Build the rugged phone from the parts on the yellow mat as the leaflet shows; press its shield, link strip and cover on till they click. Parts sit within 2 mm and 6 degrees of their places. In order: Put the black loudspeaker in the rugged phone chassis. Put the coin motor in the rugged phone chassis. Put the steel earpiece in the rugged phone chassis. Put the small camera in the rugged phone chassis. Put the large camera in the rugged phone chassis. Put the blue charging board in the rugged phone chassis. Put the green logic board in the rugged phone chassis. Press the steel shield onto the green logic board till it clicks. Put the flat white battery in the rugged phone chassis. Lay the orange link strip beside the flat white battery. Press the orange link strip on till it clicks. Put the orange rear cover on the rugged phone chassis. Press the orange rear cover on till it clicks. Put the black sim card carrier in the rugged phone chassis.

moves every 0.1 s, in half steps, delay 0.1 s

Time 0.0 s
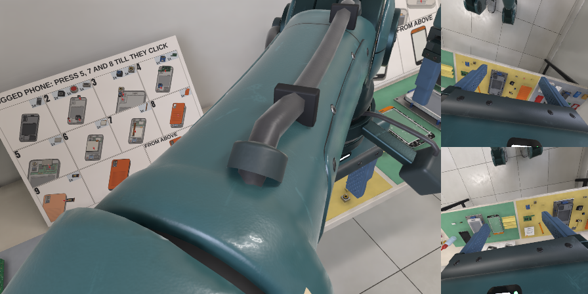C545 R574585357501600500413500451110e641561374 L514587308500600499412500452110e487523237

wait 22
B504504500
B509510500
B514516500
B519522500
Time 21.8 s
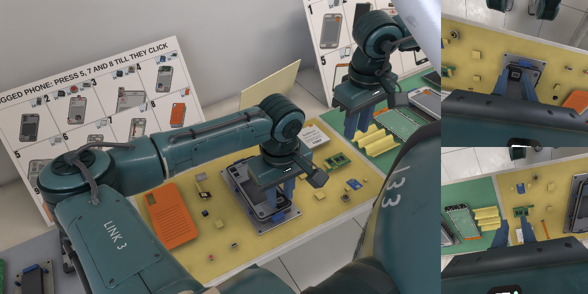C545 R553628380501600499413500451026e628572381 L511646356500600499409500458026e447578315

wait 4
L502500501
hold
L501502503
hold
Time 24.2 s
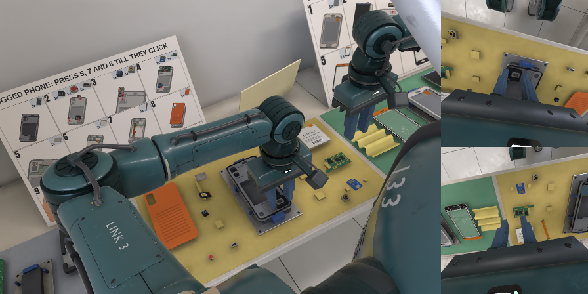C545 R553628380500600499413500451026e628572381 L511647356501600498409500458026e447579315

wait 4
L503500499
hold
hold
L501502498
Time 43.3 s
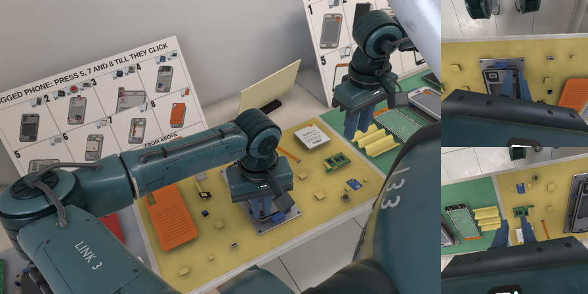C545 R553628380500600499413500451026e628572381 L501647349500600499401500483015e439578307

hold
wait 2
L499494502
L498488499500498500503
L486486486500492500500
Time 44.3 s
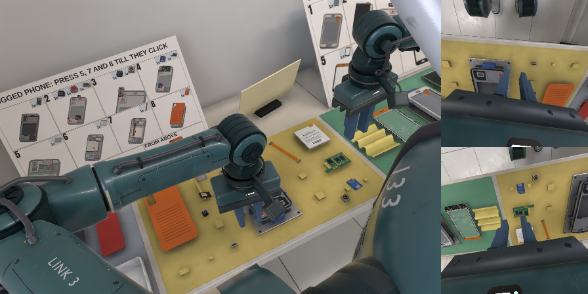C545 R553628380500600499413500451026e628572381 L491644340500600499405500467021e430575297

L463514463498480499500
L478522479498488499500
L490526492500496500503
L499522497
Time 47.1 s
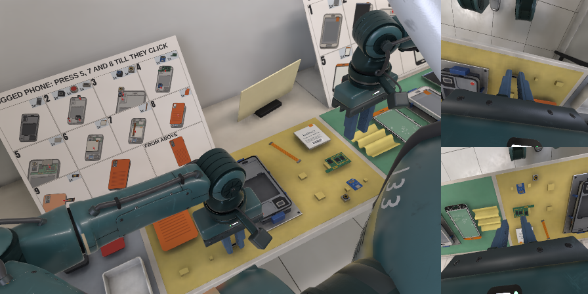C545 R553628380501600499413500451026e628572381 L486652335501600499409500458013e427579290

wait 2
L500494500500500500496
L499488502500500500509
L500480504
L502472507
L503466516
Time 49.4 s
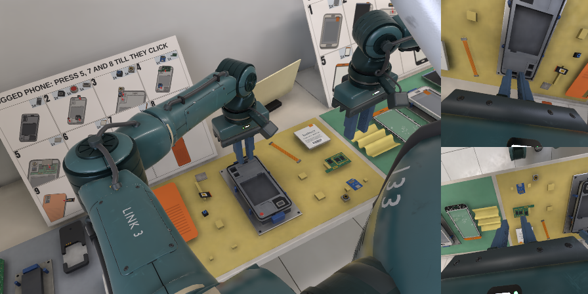C545 R553628380501600499413500451026e628572381 L494644384501600499409500458013e454577320

L500508500
L500506500
L502504501
hold
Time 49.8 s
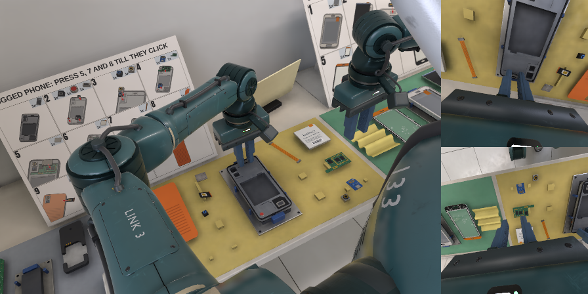C545 R553628380500600499413500451026e628572381 L494646384501600499409500458013e454578320

L500502500
hold
hold
hold
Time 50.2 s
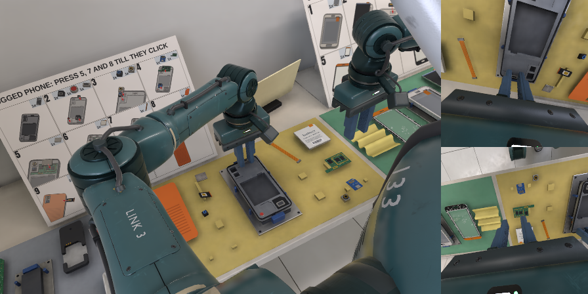C545 R553628380500600499413500451026e628572381 L494647384501600499409500458013e454579320

hold
hold
hold
L497498501
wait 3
L500502500
hold
hold
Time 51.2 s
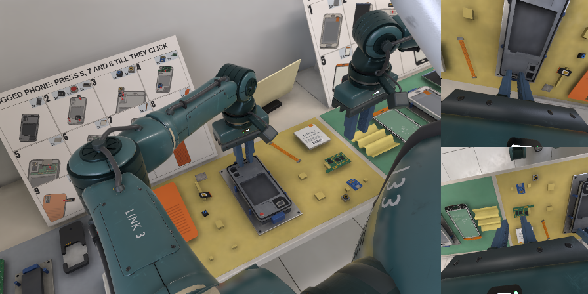C545 R553628380500600499413500451026e628572381 L494647385501600499409500458013e454579320

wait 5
L500500500500500500515
L500500500500500500505
hold
hold
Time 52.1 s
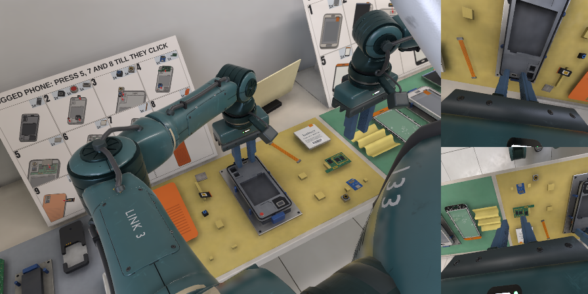C545 R553628380500600499413500451026e628572381 L494647385501600499409500458018e454579320

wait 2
L500494500
L497488497
L490486488500498500500
L480488478500496500500
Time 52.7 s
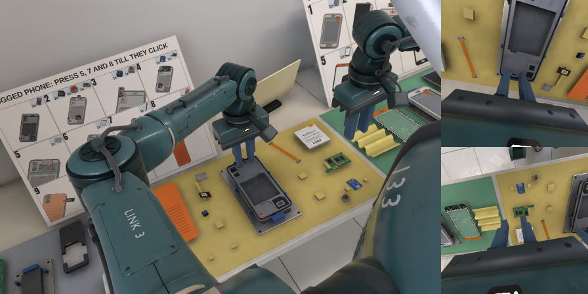C545 R553628380500600499413500451026e628572381 L494646384501600499409500458018e454578320

L468492465500494500500e459486472
L459494451500492500500
L449498443498490499500
L442500438497490501503
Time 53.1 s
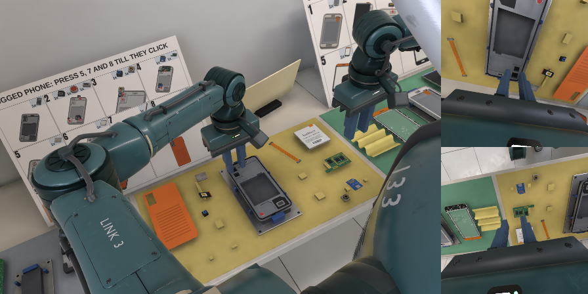C545 R553628380500600499413500451026e628572381 L486643375501600499411500454018e442576311

L441502434497490501500
L445504435500490500500
L456508445500490500500e460492447
L467514458498492499500
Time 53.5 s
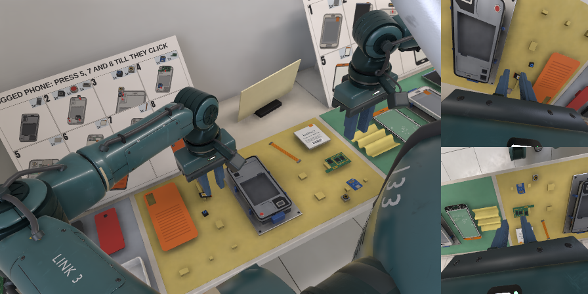C545 R553628380500600499413500451026e628572381 L474644361500600499415500447021e431575298

L480518473
L491524484
L496526494
L498526499
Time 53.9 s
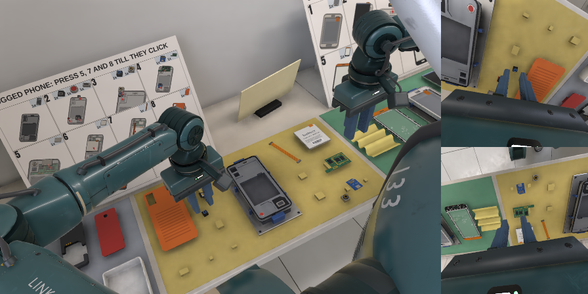C545 R553628380500600499413500451026e628572381 L470648356501600498417500445021e429577294

L500520500
L503514499
L502508501
L502506501
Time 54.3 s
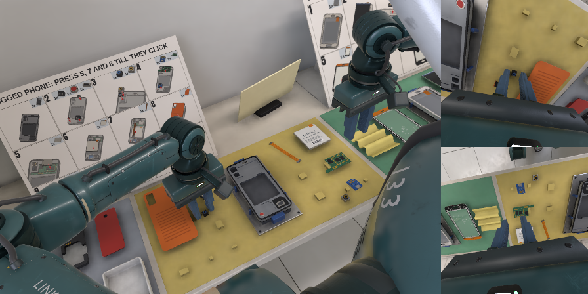C545 R553628380500600499413500451026e628572381 L470652356501600498417500445021e429578294

hold
L502502501
hold
hold
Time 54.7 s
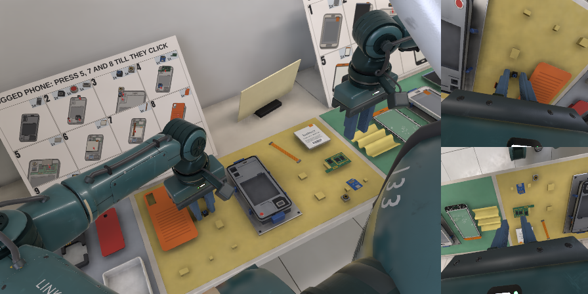C545 R553628380500600499413500451026e628572381 L470653356501600498417500445021e429579295

hold
L500500500500500500497
L500500500500500500496
hold
L500500500500500500497
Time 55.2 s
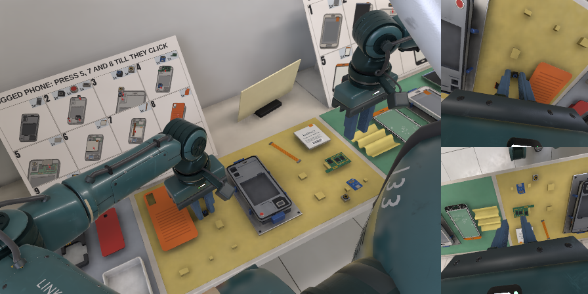C545 R553628380500600499413500451026e628572381 L470653356501600498417500445017e429579295

hold
L500500500500500500497
hold
L500500500500500500497
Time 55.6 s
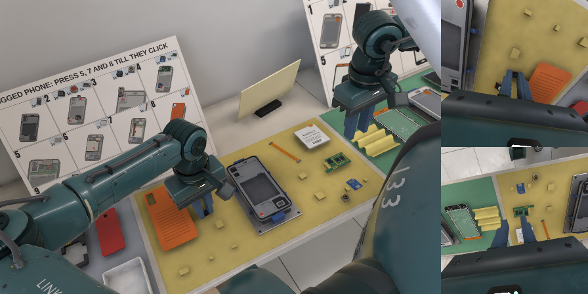C545 R553628380500600499413500451026e628572381 L470653356501600498417499445011e429579295

hold
hold
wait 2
L500496500500500500496
L500488500500500500509
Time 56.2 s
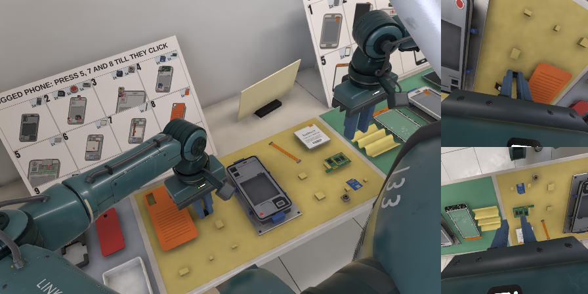C545 R553628380501600499413500451026e628572381 L470653356501600498417499445010e429579295

L501476503
L504466506
L512460515
L523460525500504500500
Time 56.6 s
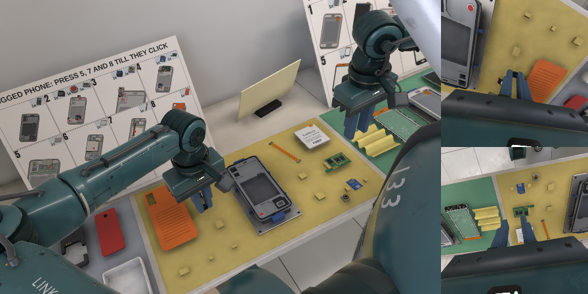C545 R553628380501600499413500451026e628572381 L472646358501600498417500445010e430576296

L537470539500510500500
L547482551500512500500
L551494559500514500500e548494560
L551500559502514501500
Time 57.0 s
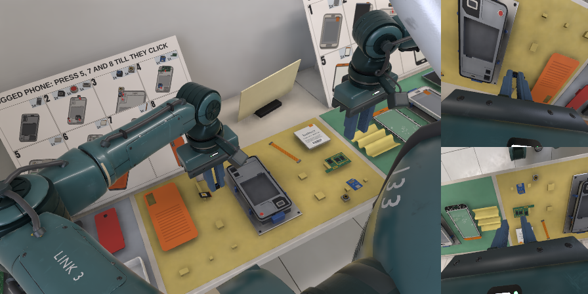C545 R553628380501600499413500451026e628572381 L480642366501600498413499451010e435575303

L544504548502512501500
L534510534502508501500
L516514519
L506516507
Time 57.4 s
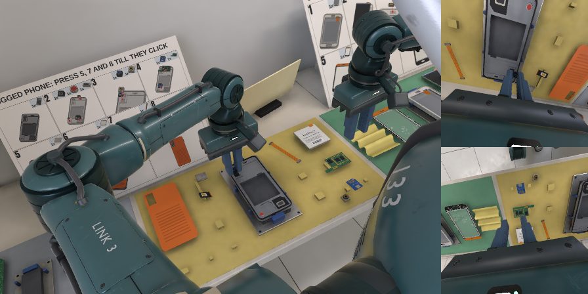C545 R553628380501600499413500451026e628572381 L488643376500600498409499458010e445576314

L502512501
L500510500
L500508500
L500506500
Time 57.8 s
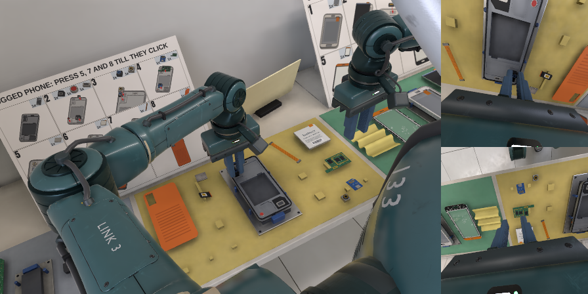C545 R553628380500600499413500451026e628572381 L489646376500600499409499458010e446577314

L499502502
hold
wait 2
L502502501
hold
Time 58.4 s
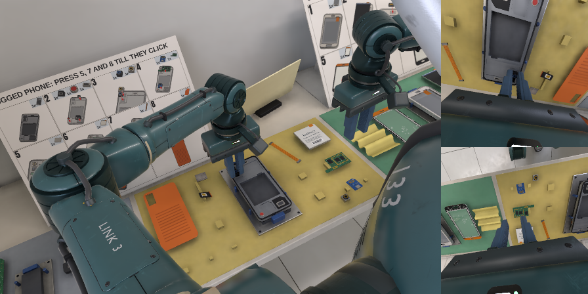C545 R553628380500600499413500451026e628572381 L489646376500600499409499458010e446577315

L502502501
hold
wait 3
L498502499
hold
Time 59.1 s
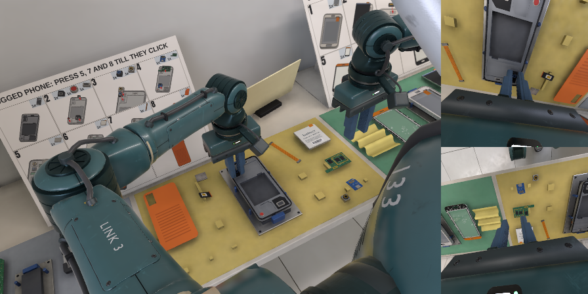C545 R553628380500600499413500451026e628572381 L489646377500600499409499458010e446577315

hold
hold
hold
L502500501
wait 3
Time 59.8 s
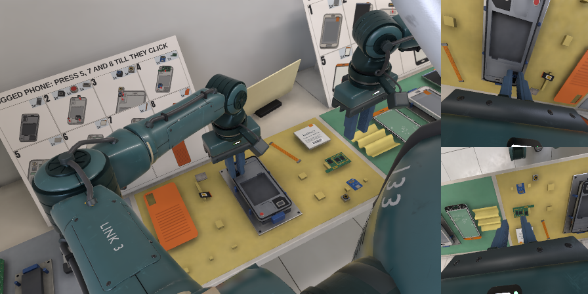C545 R553628380500600499413500451026e628572381 L489647377500600499409499458010e446578315

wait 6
L497500501
hold
hold
hold
hold
hold
L500500500501500503500
L500500500503500503500
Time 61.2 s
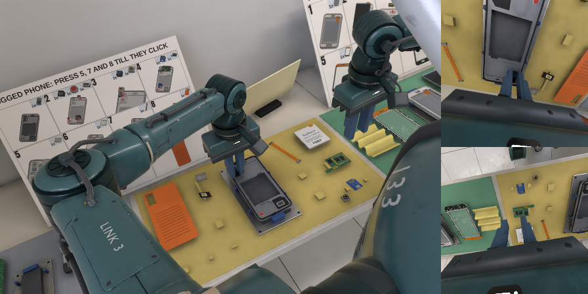C545 R553628380501600499413500451026e628572381 L489647377499600499410499457010e446578315

L500500500503502503500
L500500500503500503500
L500500500502500505500
L500500500502500505500
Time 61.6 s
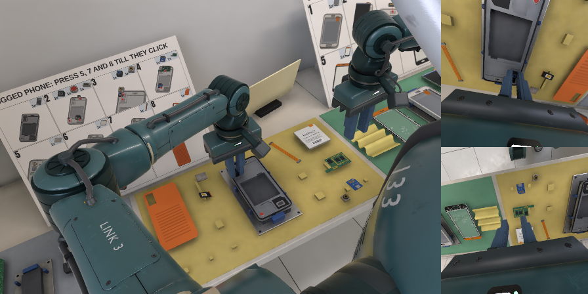C545 R553628380501600499413500451026e628572381 L489647377496600501409497458010e446577315

L502502501503500503500
hold
L500502500
hold
L501502498
L501500498
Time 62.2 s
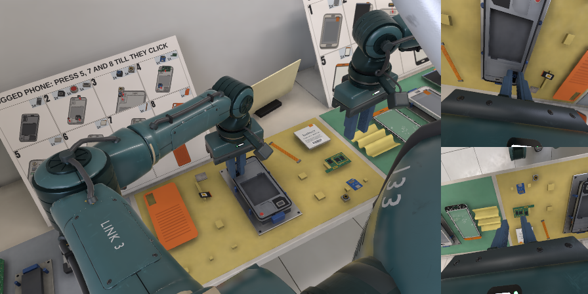C545 R553628380500600499413500451026e628572381 L489647377495600503409496458010e446577315

hold
L501500498
hold
L503500499
hold
L504500500
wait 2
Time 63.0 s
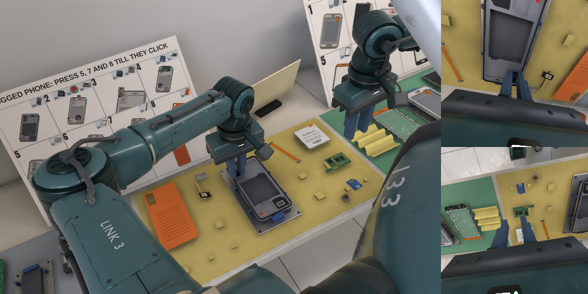C545 R553628380501600499413500451026e628572381 L489647377494600503410496458010e446577315

hold
L503500499499500497500
L502500501497500497500
L502500501498502495500
L502500501498502495500
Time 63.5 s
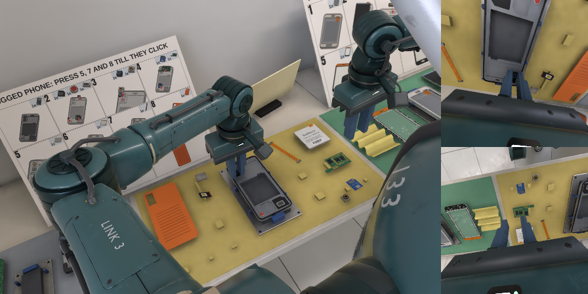C545 R553628380501600499413500451026e628572381 L489647377496600501409497458010e446577315

L503500499498500495500
L503502499497500497500
hold
L502502501
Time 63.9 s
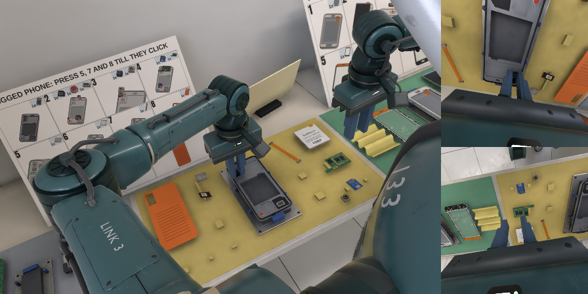C545 R553628380501600499413500451026e628572381 L489647377498600500409498458010e446578315

L502502501499500497500
hold
hold
L502502501500500500515
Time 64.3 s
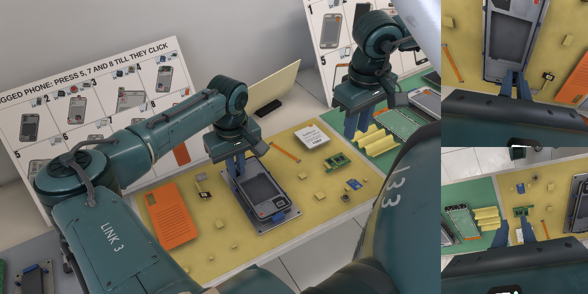C545 R553628380501600499413500451026e628572381 L489647377499600499409499458010e446578315

L502502501500500500505
hold
hold
hold
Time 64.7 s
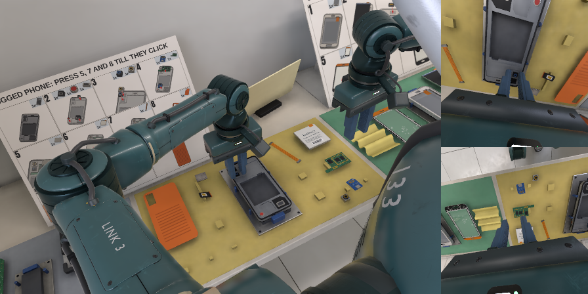C545 R553628380501600499413500451026e628572381 L489647377499600499409499458015e447578315

hold
R495506490 L500492500
R493514478500502500500 L497484497
R491522467 L487476489500500500503
R487526459500502500497 L475472476500500500506e472476479
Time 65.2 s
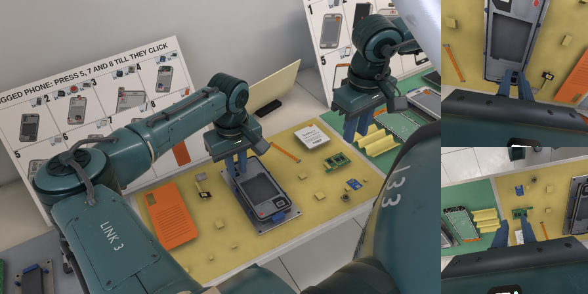C545 R552630377501600500412500452026e627573381 L489645376499600499409499458015e445576314

R483530453502504501500 L460472459
R481534448500504500500 L449476447500500500505
R479534447500504500500 L447478442500502500500
R481534448500504500500e462516510 L446478439498502499504
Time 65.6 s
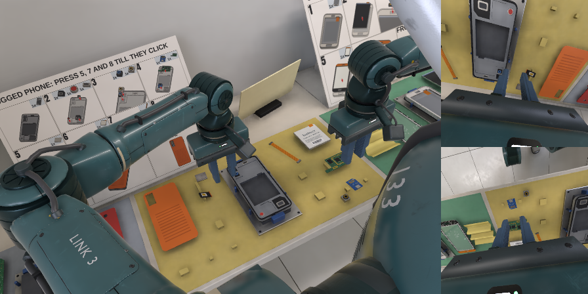C545 R549636368500600500411500454023e623576383 L481640368499600499409499458026e437573307

R483534453500504500500 L443478436
R486532463 L441478435498500499504
R491528473500502500500 L443478436
R497524484 L444478437498502499504e464480423
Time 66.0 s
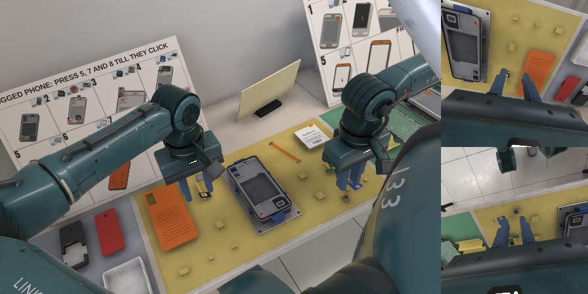C545 R545643358501600500410501456023e615581384 L469635354500600499409499459034e427570291

R500520494 L447480440
R503518499 L454484447
R502514501 L463488456
R499512502 L473492469
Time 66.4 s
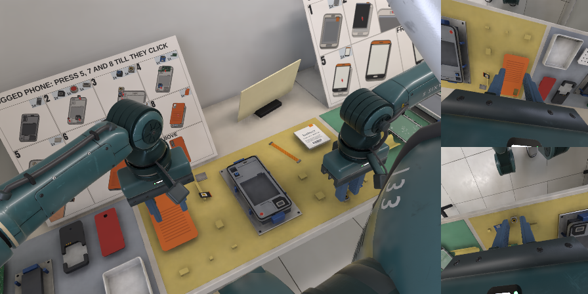C545 R545649355501600500410501457023e614584384 L457630340500600499408499460038e420567272

L486496486500502500500
hold
L500500500
hold
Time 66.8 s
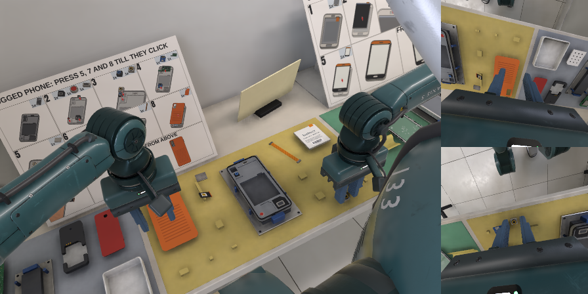C545 R545650356501600500410501457023e614584384 L454629337500600499408499461038e419567269

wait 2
R502502501
R503504499
R503506499
R500506500
